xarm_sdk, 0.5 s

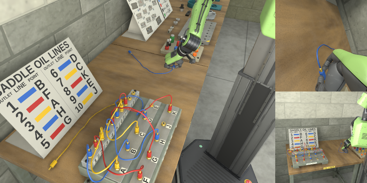R 85 -418 36, -49 -12 -86, 61 -75 -25, 1, tips 18 35 105, 18 58 107, 6 45 63, -10 43 56. Base. Camera 906 168 706, -52 -55 -65, -75 67 3
arm.set_servo_cartesian([85.5, -418.5, 36.1, -163.7, 26.1, 46.8])
arm.set_gripper_position(11)
arm.move_thumb(18.4, 35.5, 105.3)
arm.move_index(18.4, 58.1, 107.3)
arm.move_middle(6.2, 45.2, 62.7)
arm.move_ring(-10.2, 43.2, 55.8)
base.move(0.0, 0.0, 0.0)

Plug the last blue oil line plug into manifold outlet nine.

arm.set_servo_cartesian([161.7, -405.7, 37.6, -165.2, 12.9, 76.6])
arm.set_gripper_position(0)
arm.move_thumb(20.3, 53.0, 94.6)
arm.move_index(22.3, 41.1, 96.3)
arm.move_middle(6.2, 45.2, 62.6)
arm.move_ring(-10.2, 42.5, 56.3)
